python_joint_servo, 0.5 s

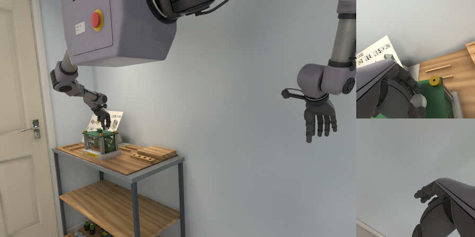R joints -65 130 103 -25 -22 154, 487 -387 268, 0 0 -100, 100 0 0, 96, tips 15 -12 123, 26 105 124, 5 106 125, -16 106 122, -40 102 103. L joints -5 61 63 61 -36 7, 384 763 206, 0 0 -100, -88 -48 0, 21, tips 15 -28 124, 22 -65 125, 5 -65 125, -12 -43 55, -28 -40 51. Torso joints 688. Base. Camera -376 -542 453, 74 66 -14, 66 -75 -4
right.servo_j([-1.134, 2.266, 1.794, -0.432, -0.391, 2.680])
right.gripper.move(0.096)
right.move_thumb(0.015, -0.012, 0.123)
right.move_index(0.026, 0.105, 0.124)
right.move_middle(0.005, 0.106, 0.125)
right.move_ring(-0.016, 0.106, 0.122)
right.move_little(-0.040, 0.102, 0.103)
left.servo_j([-0.092, 1.063, 1.106, 1.067, -0.625, 0.128])
left.gripper.move(0.021)
left.move_thumb(0.015, -0.028, 0.124)
left.move_index(0.022, -0.065, 0.125)
left.move_middle(0.005, -0.065, 0.125)
left.move_ring(-0.012, -0.043, 0.055)
left.move_little(-0.028, -0.040, 0.051)
torso.move(0.688)
base.move(0.000, 0.000, 0.000)

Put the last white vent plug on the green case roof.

left.servo_j([0.024, 1.032, 0.982, 1.076, -0.659, 0.020])
left.gripper.move(0.006)
left.move_thumb(0.017, -0.043, 0.120)
left.move_index(0.021, -0.058, 0.123)
left.move_middle(0.005, -0.058, 0.122)
left.move_ring(-0.012, -0.044, 0.056)
left.move_little(-0.027, -0.040, 0.051)
